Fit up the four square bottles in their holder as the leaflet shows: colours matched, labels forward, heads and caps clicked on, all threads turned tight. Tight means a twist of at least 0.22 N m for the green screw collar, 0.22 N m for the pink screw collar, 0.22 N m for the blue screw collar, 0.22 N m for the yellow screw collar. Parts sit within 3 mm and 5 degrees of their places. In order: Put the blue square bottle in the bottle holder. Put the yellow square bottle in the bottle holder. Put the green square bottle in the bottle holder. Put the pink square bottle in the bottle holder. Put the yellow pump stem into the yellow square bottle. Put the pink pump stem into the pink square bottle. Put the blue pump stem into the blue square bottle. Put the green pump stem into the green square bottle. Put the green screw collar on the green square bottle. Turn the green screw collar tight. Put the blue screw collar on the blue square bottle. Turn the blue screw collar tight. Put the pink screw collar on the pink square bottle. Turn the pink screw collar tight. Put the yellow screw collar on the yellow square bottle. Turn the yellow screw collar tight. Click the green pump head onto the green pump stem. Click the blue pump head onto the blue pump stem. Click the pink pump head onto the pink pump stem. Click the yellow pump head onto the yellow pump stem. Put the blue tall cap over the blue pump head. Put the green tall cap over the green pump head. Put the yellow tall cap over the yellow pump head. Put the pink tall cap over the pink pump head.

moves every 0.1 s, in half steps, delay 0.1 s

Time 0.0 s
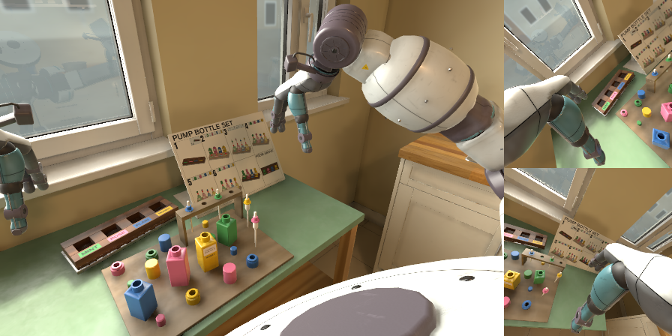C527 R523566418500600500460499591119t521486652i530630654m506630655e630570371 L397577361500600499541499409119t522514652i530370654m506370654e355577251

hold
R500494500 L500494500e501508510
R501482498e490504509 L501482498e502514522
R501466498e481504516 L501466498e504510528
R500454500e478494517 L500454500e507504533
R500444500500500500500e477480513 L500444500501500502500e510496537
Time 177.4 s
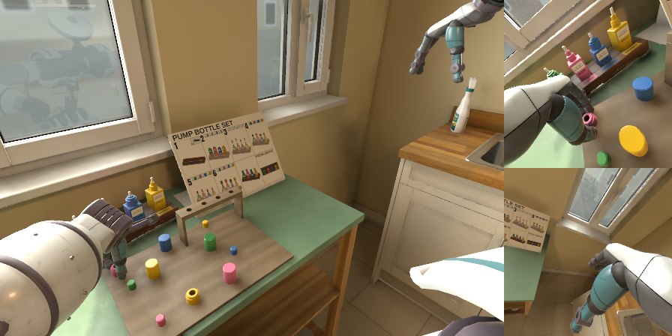C527 R625537459500600500475500597119t521486652i530630654m506630655e715554400 L408649391497600501569503428031t522472653i534421655m509419654e426570257

Lt500499500i499501500m500505500
Li499500499m500502500
Lt500489498i499507498m500503499
Lt501479495i499511497m499506497
Lt502472493i498514496m499510496
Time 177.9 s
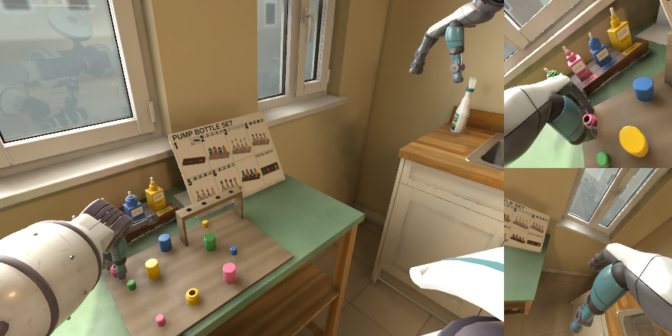C527 R625537459500600500475500597119t521486652i530630654m506630655e715554400 L408649391497600501569503428027t522471654i534424655m509423655e426570257

L498500501m499510496
L498494501
L498480501m500511495
L499464502500496500500i497514495
L496442509500482500500
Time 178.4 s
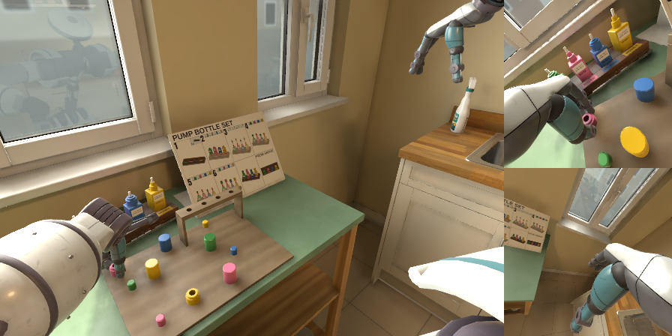C527 R624537459500600500475500597119t521486652i530630654m506630655e715554400 L408648391497600501569503428024t521468653i534425655m509423654e426570257

L491426521500468500500e493484535
Re501496496 L488424530500454500500e494476560
L484430538498442501500e491472581
L482444538498438501500e493472595
L482450540499438502500e497472602
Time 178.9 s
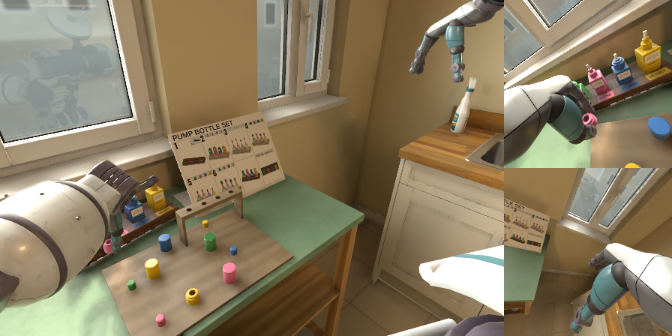C527 R625537459500600500475500597119t521486652i530630654m506630655e715553400 L405631396497600501588503453024t521469653i534425655m509424654e424566267

L482454540497438503500e506470604
L484458538496438501500e510470609
L482460538496438501500e514472610
L482460538497438503500e520474609
L484462540499438502500e524476610
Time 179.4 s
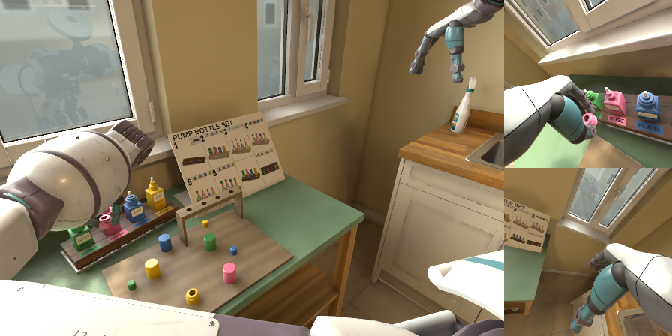C527 R625537459500600500475500597119t521486652i530630654m506630655e715554400 L400619406497600498600503507024t521469653i534425655m509424654e425559292

L484464538499438502500e530476606
L482462538499438502500e535478611
L482464538496438501500e542484615
L482470538496438501500e551478617
L482478538499438502500e559470614
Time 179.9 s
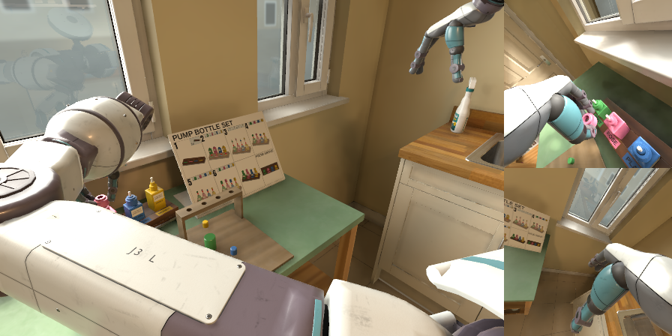C527 R625537459500600500475500597119t521486652i530630654m506630655e715554400 L395609415498600496581504559024t521469653i534425655m509424654e433554319

L483484536499444502500e565466608
L486490531499452502500e568474602
L491506519499466502500e550496575
L494522510499480502500
L497520503
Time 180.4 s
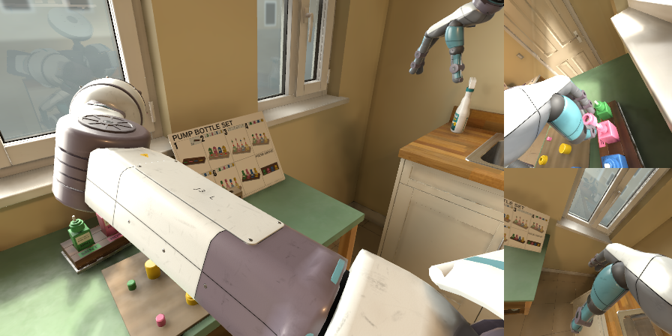C527 R625537459500600500475500597119t521486652i530630654m506630655e715554400 L391606423499600494546505588024t521469653i534425655m509424654e448548345

hold
L500500500
hold
hold
L500506500501500504500
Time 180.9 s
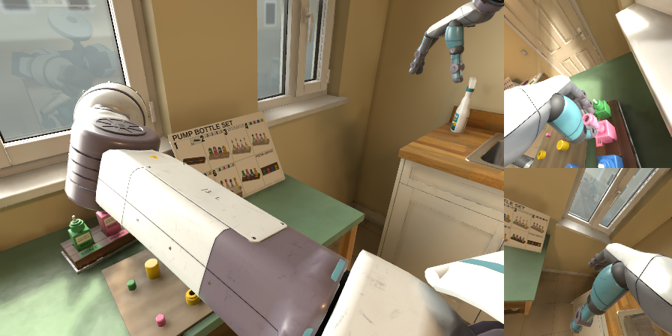C527 R625537459500600500475500597119t521486652i530630654m506630655e715554400 L391609424499600494544506590024t521469653i534425655m509424654e449550348

L499514496502500506500
L499522496
L499528498
L500528500
L500524500
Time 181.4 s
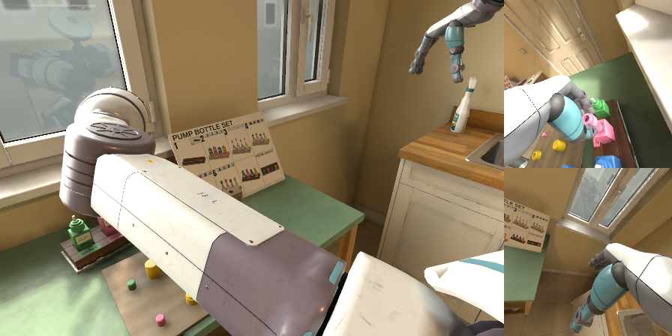C527 R625537459500600500475500597119t521486652i530630654m506630655e715554400 L391613423496600495543507590024t521469653i534425655m509424654e448551346

L501518502t504474493i498513496
L500516500
L502516499
L500516500
L500516500
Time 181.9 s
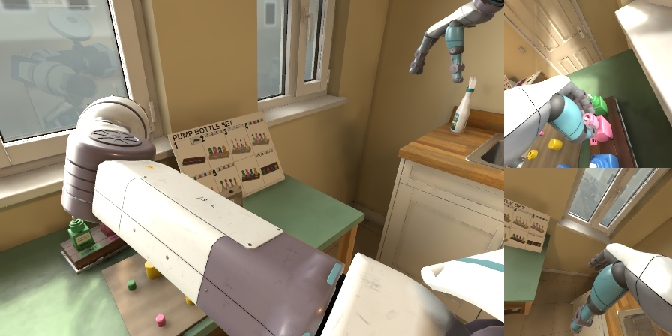C527 R625537459500600500475500597119t521486652i530630654m506630655e715554400 L391618423496600495543507590024t522468653i534425655m509424654e447554346

L500514500
L500510500
hold
hold
hold
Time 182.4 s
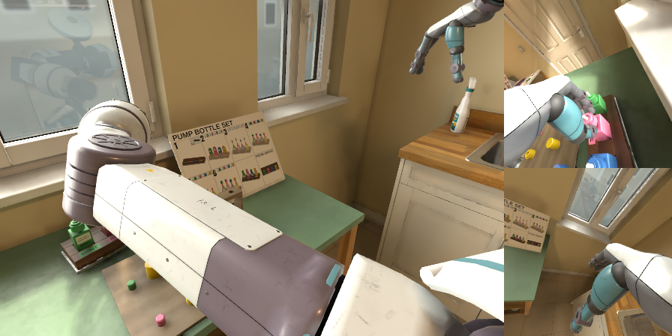C527 R625537459500600500475500597119t521486652i530630654m506630655e715554400 L391621423496600495543506590024t522468653i534425655m509424654e447555346

L501504502500516500500e489486482
L501504502500536500500
L500504500500562500500
L498506499500584500500e446474403
L498506499502600499500
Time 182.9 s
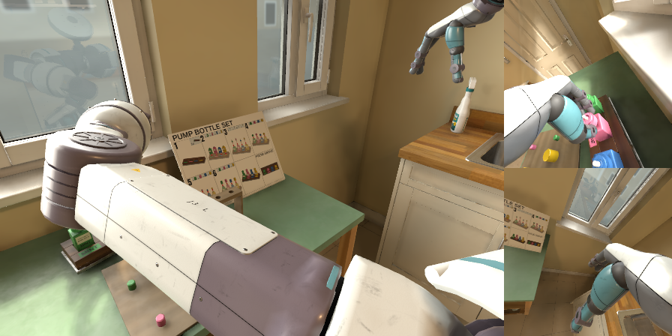C527 R625537459500600500475500597119t521486652i530630654m506630655e715554400 L391621424495600495564507577024t523468654i534425655m509424654e443552338

L500506500501608498500e443486369
L500506500501610498500
L500506500501608498500
L500508500501608498500e463524375
L500506500504608499500t501475493e471524390
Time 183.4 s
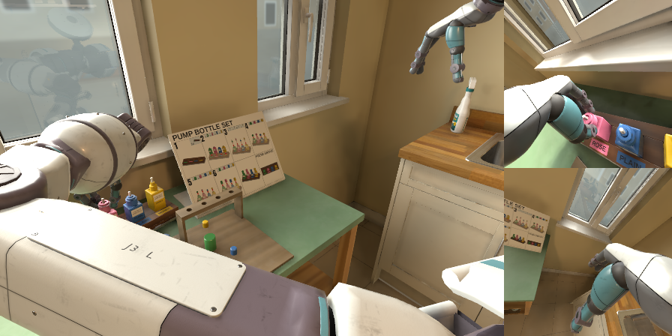C527 R625537459500600500475500597119t521486652i530630654m506630655e715554400 L390621424495600500600505495024t523468654i534425655m509424654e430550308

L500506500504600499500
L499506498503590497500
L499508498503580497500
L498508499503572497500e495516468
L498506501501566498500e498510486
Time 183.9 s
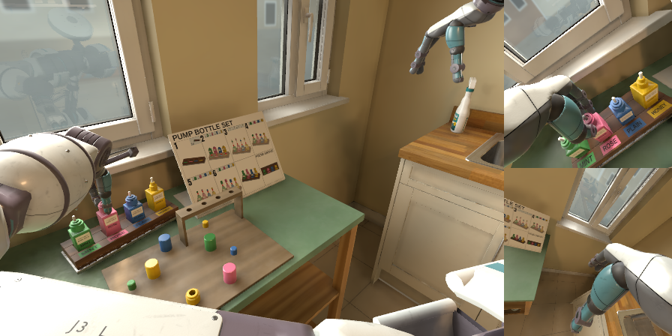C527 R625537459500600500475500597119t521486652i530630654m506630655e715554400 L391621424498600503562504421024t522468653i534425655m509423654e425556288

L498506501501564498500
L498506501501562498500
L498506501501564498500
L500506500501566498500
L500506500499570498500
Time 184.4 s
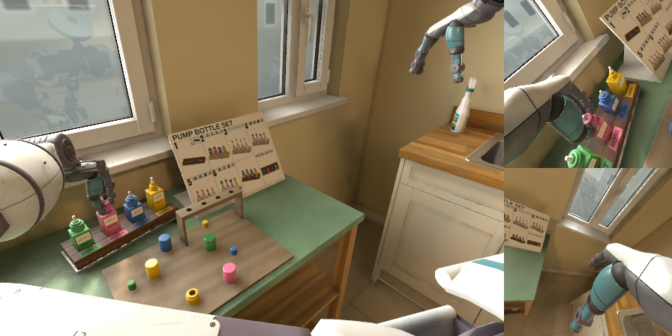C527 R625537459500600500475500597119t521486652i530630654m506630655e715554400 L391622424501600504509504400024t522468653i534425655m509423654e425559289

L501506502499574498500
L501506502499580498500
L501506502499582498500
L501506502499578498500
L501506502498566501500
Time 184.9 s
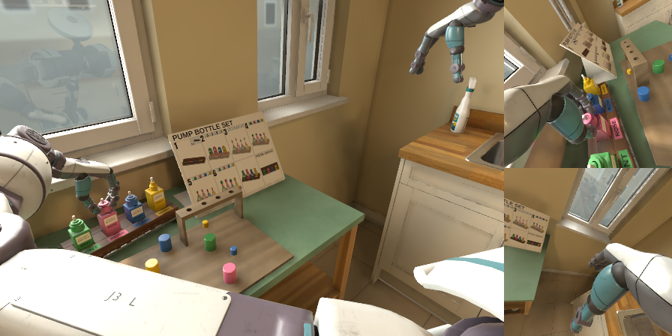C527 R625537459500600500475500597119t521486652i530630654m506630655e715554400 L391622424505600503445505417024t522468653i534425655m509424654e428564308

L501506502498548501500
L501506502498532501500
L500506500498516499500
hold
hold
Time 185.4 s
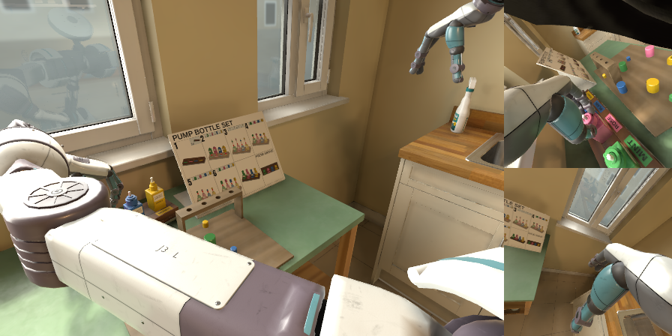C527 R625537459500600500475500597119t521486652i530630654m506630655e715554400 L392621424506600502417506444024t522468653i534425655m509424654e437566331

Lt502476493m499510496
Lt501488497i499506498m499505498
L501504502t500501500i500499500m501500500
L501502502500498500500m500499500
Li500499500m500499500
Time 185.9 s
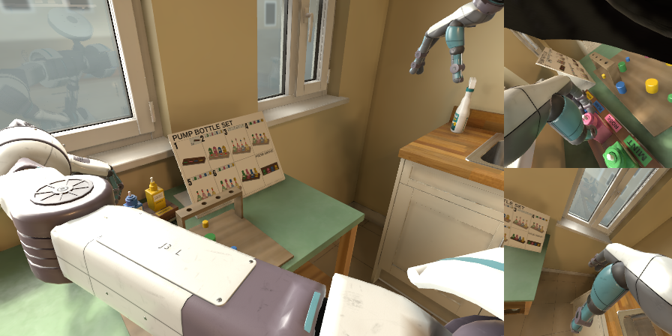C527 R625537459500600500475500597119t521486652i530630654m506630655e715554400 L392621424506600501417505444027t522470654i535424655m509423654e438566332

L500500500500496500500t500499500i500499500m500499500
L500500500502492499500t500501500i500499500m500498500
L499500498502484501500t500504500i499494500m500494500e476490453
L497500497501474502500t500507499i500487499m500489500
Re501504502 L497498497501456502500i499488499
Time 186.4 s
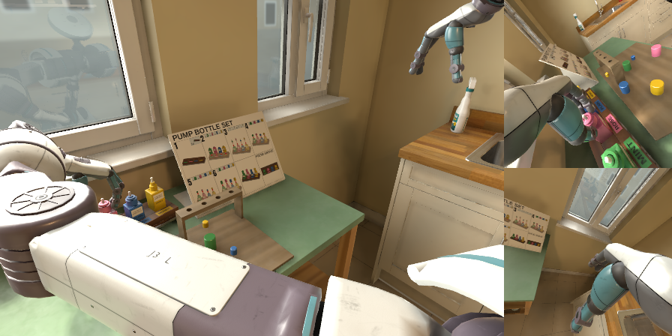C527 R625537460500600500475500597119t521486652i530630654m506630655e715553400 L392622425505600501423505437034t522473654i534419655m509418654e435566326

L499502496501438502500t500502500
L499498498502426501500t500498500i500498500e461484374
L499498498503420503500t500497500
L501500496504422501500t500497500i500501500
L502494499504428501500
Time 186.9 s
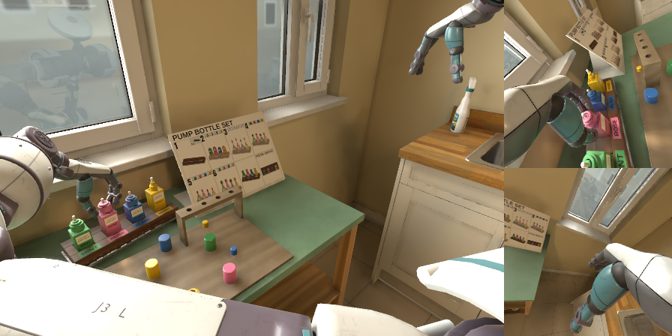C527 R625537459500600500475500597119t521486652i530630654m506630655e715555401 L391622424501600501472501404045t522475653i534410655m509410654e426562300

Re503494497 L502500499504434501500e495494460
L502500501502436501500
L502500499502438501500e498486471
L500498500502438501500
L502498501501436502500
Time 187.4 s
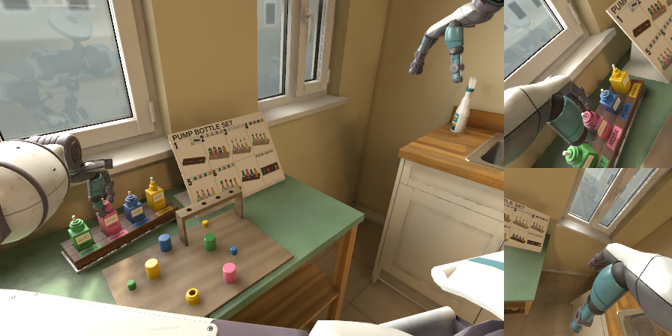C527 R625537459500600500475500597119t521486652i530630654m506630655e715554400 L391622424499600502530503405043t522474653i534410654m509410654e425560287

L502502501501430502500
L501500504501424502500
L499500502501420502500
L499498502499414502500e512476565
L501500502499406502500
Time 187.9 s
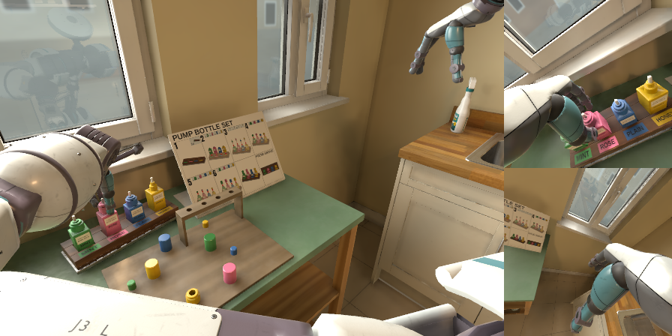C527 R625537459500600500475500597119t521486652i530630654m506630655e715553400 L391622424497600502582503443043t522474653i534410654m509410654e425557290

L501496504497398503500
L501498504496394501500e534482621
L499500504496394501500
L499500502497394503500e551490629
L501500502494396502500
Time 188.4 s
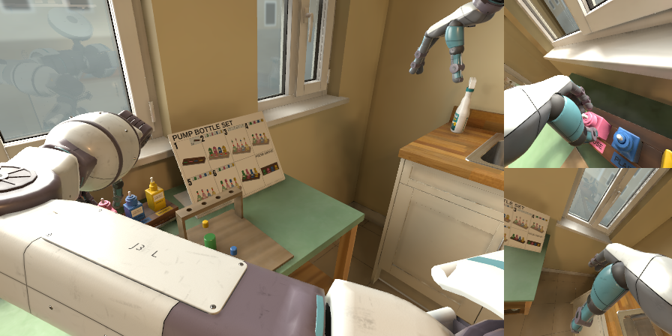C527 R625537459500600500475500597119t521486652i530630654m506630655e715553400 L391622424497600499595503530043t522474653i534410654m509410654e431553315

L501496504494402502500
L502500501496412501500
L502502499496432501500
L502500499496454501500
L502498499498476501500e524502535
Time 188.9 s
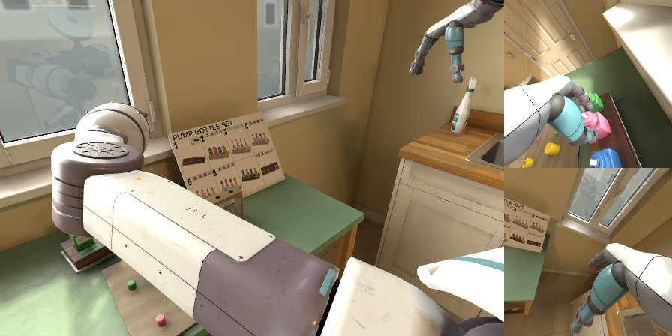C527 R625537460500600500475500597119t521486652i530630654m506630655e715554400 L391622424498600496549505587043t522474653i534410654m509410654e444557342

hold
hold
L500502500
Lt499499500i500502500m500502500
L498500501500502500500t499496500i500505500m500505500
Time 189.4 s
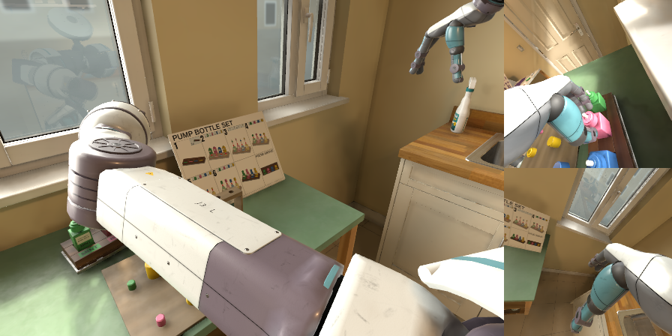C527 R625537459500600500475500597119t521486652i530630654m506630655e715554400 L391621424498600495543505590043t522474653i534411654m509410654e447557347

L500500500500504500500t500496500
Lt500496500i500505500m500505500
Lt500496500i500505500m500505500
Lt500496500i500505500m500505500
Lt500496500i500505500m500505500
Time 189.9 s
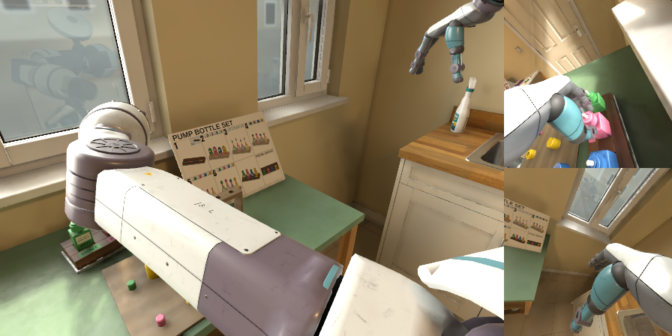C527 R625537459500600500475500597119t521486652i530630654m506630655e715554400 L391621424498600495545505589030t521468653i534418655m509418654e447557346

Lt500501500i500499500m500501500
L500500500500504500500t501492498i499504499m500503499
L500502500500516500500t501482496i499508498m499507497
L500502500500534500500t502476493i498512496m499510495
L499500498499564498500t502478494m499510496
L499502496499590498500t501478493i498513496m500511496e444474395
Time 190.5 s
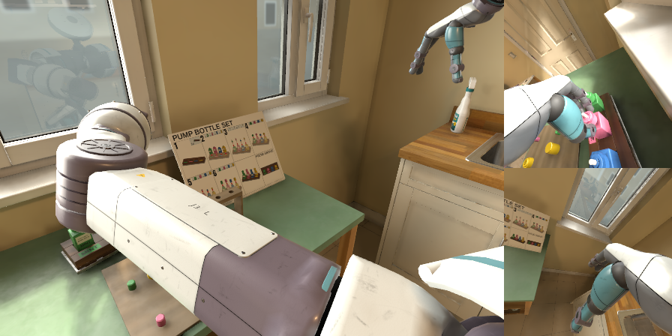C527 R625537459500600500475500597119t521486652i530630654m506630655e715554400 L391622424498600495555505583025t522465653i534420655m509420654e444556342

L498502494501604498500
L500502494501610498500
L499502496501614498500e449502361
L499502496503614497500
L499502496503608497500e466520377
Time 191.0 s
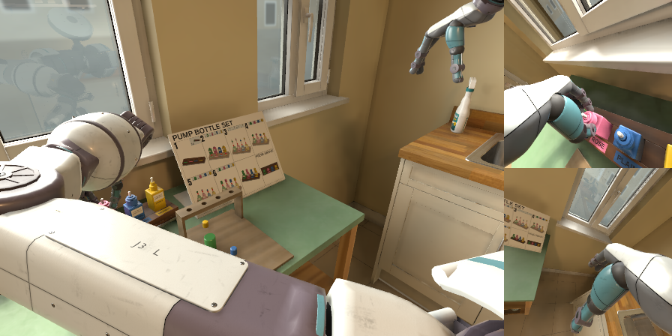C527 R625537459500600500475500597119t521486652i530630654m506630655e715554400 L391622424496600496600504507024t522465653i534420654m509421654e431553313

L497502497503604497500
L497502497503594497500
L495502497503584497500e490520441
L496502499503576495500
L496502499503570495500
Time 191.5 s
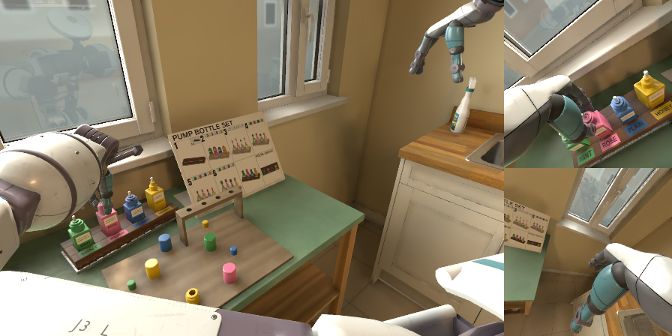C527 R625537459500600500475500597119t521486652i530630654m506630655e715554400 L391622423497600499568502427024t522465653i534420654m509421654e425558290

L496502499503566495500
L496502499501564498500
L496502499501564498500
L496502501501564498500
L496502501501568496500
